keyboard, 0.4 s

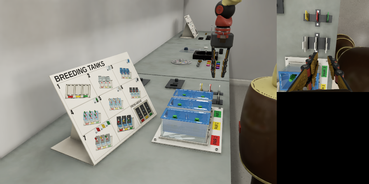R 365 323 1137, 0 100 0, 98 0 -21, 28. Base. Camera 479, 0 34 94, 100 1 0

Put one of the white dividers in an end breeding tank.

> d12 f25 w16 k1 e4
